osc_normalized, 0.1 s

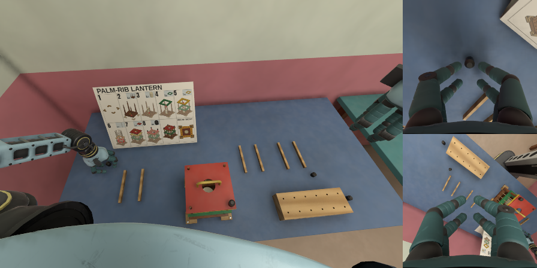R 383 -307 437, 0 0 -100, -76 64 0, 12, tips 19 -14 131, 19 14 132, -19 14 131, -19 -14 131. L 326 481 30, -1 -1 -100, 71 -71 0, 27, tips 19 22 131, 19 -22 131, -19 -22 131, -19 22 131. Base. Camera 122 13 719, 54 9 -84, 17 -98 0

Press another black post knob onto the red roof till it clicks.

[0.000, 0.000, 0.000, 0.000, 0.000, 0.000, 0.78, 0.000, 0.000, 0.000, 0.000, 0.000, 0.000, 0.000, 0.000, 0.000, 0.000, 0.000, 0.000, 0.001, 0.001, -0.009, 0.000, 0.000, 0.000, 0.50, 0.000, 0.000, 0.000, 0.000, 0.000, 0.000, 0.000, 0.000, 0.000, 0.000, 0.000, 0.000, 0.000, 0.000, 0.000]
